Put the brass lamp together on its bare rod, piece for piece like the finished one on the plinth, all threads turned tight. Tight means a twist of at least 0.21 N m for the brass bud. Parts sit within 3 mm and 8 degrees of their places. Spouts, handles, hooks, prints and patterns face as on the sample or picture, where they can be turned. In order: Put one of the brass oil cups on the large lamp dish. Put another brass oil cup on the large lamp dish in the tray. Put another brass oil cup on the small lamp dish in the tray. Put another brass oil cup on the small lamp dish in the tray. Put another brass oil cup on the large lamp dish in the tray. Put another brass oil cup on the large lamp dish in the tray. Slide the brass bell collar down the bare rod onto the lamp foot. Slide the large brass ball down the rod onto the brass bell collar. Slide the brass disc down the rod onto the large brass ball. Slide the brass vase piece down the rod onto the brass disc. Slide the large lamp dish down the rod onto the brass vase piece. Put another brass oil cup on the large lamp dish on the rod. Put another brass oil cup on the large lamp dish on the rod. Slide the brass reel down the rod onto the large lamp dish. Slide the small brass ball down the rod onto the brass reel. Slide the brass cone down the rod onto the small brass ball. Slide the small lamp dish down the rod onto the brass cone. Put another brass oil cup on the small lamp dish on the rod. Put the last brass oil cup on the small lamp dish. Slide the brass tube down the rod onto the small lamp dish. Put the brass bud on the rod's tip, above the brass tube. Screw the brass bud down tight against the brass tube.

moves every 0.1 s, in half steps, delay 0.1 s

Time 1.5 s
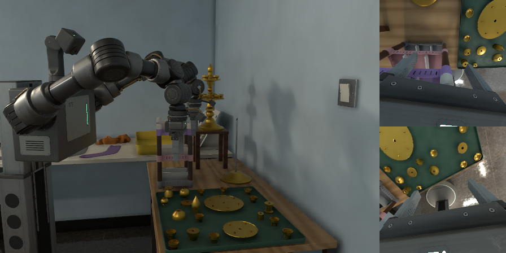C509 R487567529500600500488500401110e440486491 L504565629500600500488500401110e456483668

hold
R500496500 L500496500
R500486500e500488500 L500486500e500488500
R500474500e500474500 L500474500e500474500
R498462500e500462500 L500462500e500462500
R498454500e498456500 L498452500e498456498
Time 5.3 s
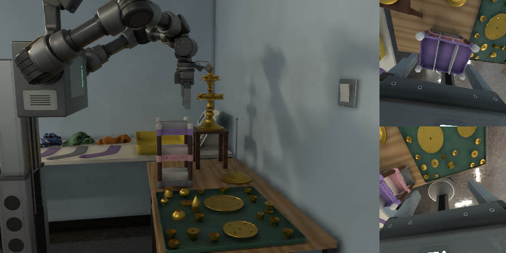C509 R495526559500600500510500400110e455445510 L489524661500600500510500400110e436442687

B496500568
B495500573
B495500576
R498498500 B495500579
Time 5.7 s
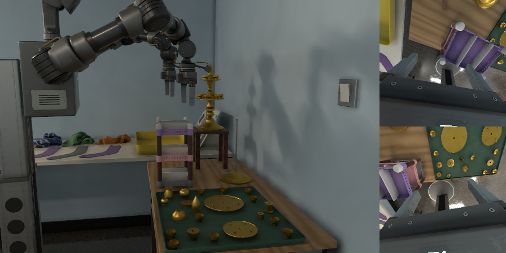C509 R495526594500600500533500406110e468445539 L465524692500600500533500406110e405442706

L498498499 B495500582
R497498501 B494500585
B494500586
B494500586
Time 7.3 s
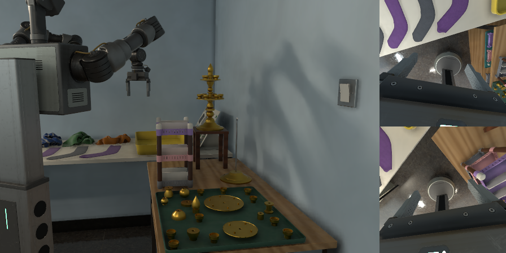C509 R422526703500600500595500469110e451445649 L327524738500600500595500470110e280442699

R504500498 B497500544
L502500499 B497500538
L504500499 B498500531
R501500498 B499500525
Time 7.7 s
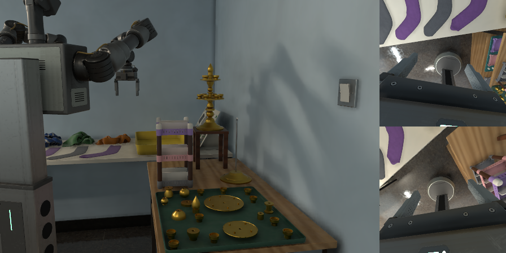C509 R407526711500600500598500481110e442445660 L308524734500600500598500481110e266442690

B499500517
R504500499 L504500501 B499500510
R504500499 B500500502
B503500493
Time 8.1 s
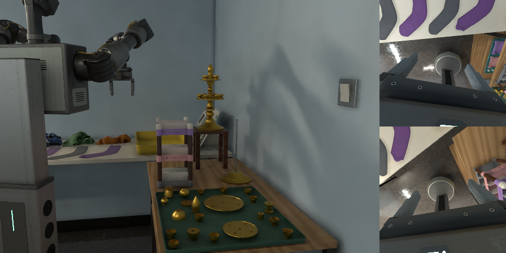C509 R403526713500600500599500484110e439445664 L303524733500600500599500484110e262442687

B508500482
B515500471
R505504503 L505502505 B520499460
R505504505 L506502507 B525499449
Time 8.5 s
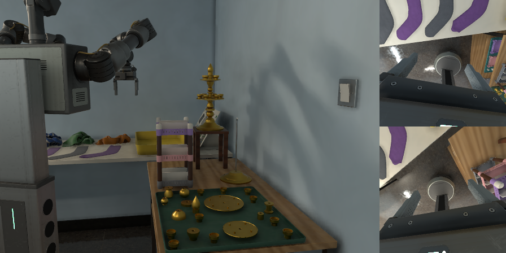C509 R410526712500600500598500479110e443445663 L312524738500600500598500479110e267442693

B529498441
R506500498 L506498500 B533498435
B536497428
B539497425
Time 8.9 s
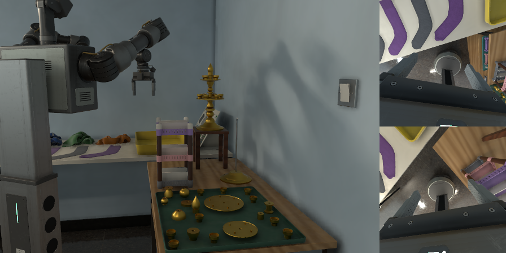C509 R437526711500600500592500462110e459445656 L345524754500600500593500462110e291442715

B541497421
B542497419
B541496418
B541496420
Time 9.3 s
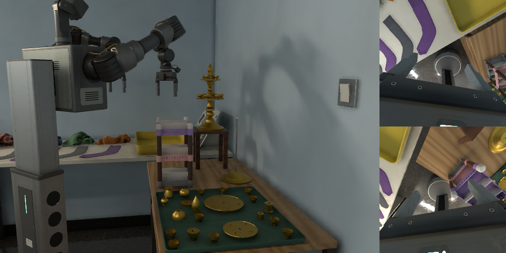C509 R474526699500600500579500439110e483445639 L397525766500600499579500439110e339442745

B540497424
B538497429
B535497433
R497498500 B532497439
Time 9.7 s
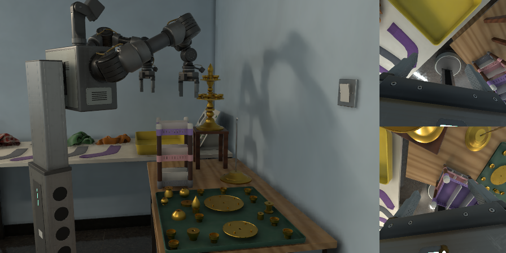C509 R502526682500600500564500423110e497445622 L441524764500600500564500423110e380442756

B528498448
B522498459
L494498499 B518499467
R493496501 B513499476
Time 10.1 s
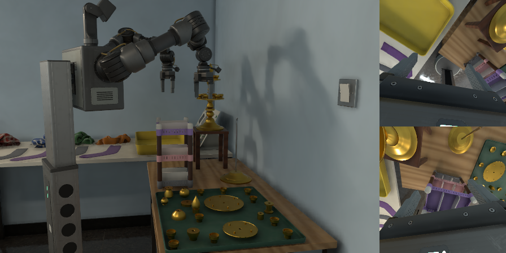C509 R518526669500600500552500415110e504445610 L468524758500600500553500415110e406442759

L494498503 B507499487
R494498504 L494498504
hold
hold
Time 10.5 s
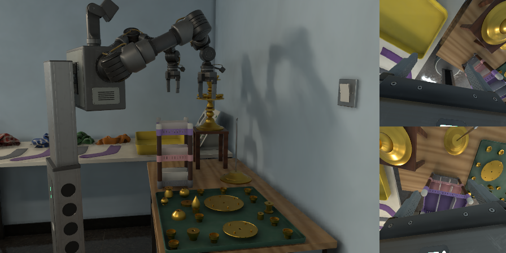C509 R520526668500600500551500414110e505445608 L472524758500600500551500414110e410442760

hold
R503500499
hold
hold
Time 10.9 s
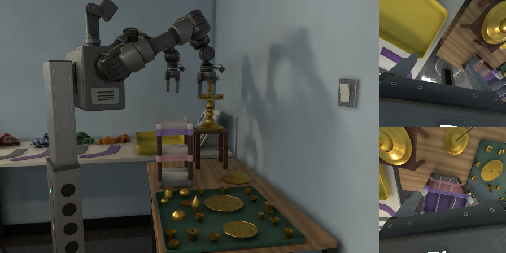C509 R519526667500600500551500414110e504445608 L472524757500600500551500414110e410442760

hold
hold
B500500500 E495505
E479519
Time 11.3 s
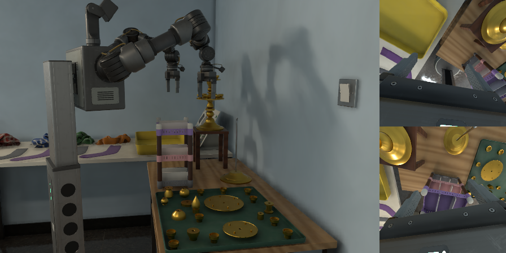C509 R519526667500600500551500414110e504445608 L472524757500600500551500414110e410442760

E462533
E459536
hold
hold
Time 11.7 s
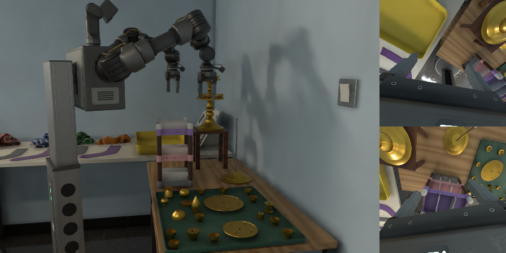C509 R520526667500600500551500414110e504445608 L472524757500600500551500414110e411442760

hold
hold
hold
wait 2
R498502485501494498460e502492480
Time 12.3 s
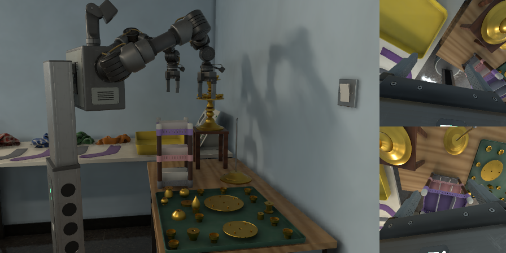C509 R520526667500600500551500414110e504445608 L472524757500600500551500414110e411442760

R498508464504488495460e507490456
R495522438507482492460
R495536417507476490460
R495546405510470488467
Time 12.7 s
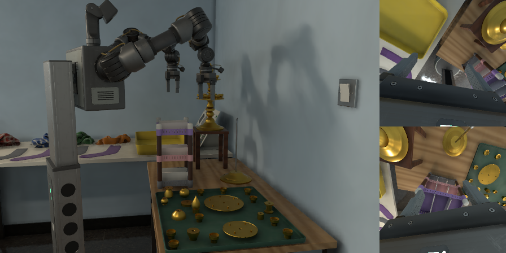C509 R519528661503600502557500418082e506444600 L472524758500600500551500414110e411442760

R495552403512468489500
R497556403511468491500e512536383
R503558407509466492500
R509560413508466494500
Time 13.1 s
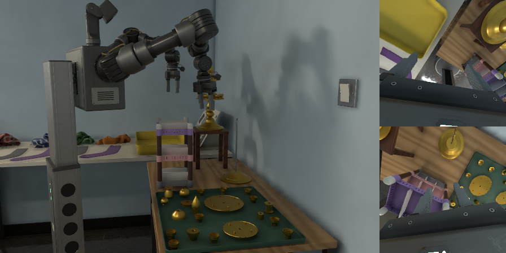C509 R518539640510599512574500433049e510450575 L472524757500600500551500414110e411442760

R517566415508464494500
R526568420507464496500
R532570422507464496500
R538570428507462498500e480580413
